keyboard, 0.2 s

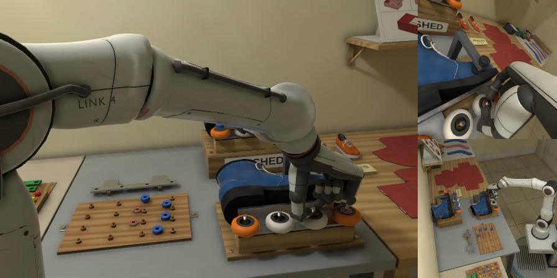R 199 431 612, 1 100 0, 80 -1 59, 9, tips 24 44 154, 26 84 156, 9 64 89, -14 61 80, -31 60 72. Base. Camera 516, -2 38 93, 100 5 0

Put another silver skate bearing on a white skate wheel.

> x1 thumb 0 1 0 index -1 1 0 middle 0 -1 7 ring 0 -4 5 little 1 -3 5
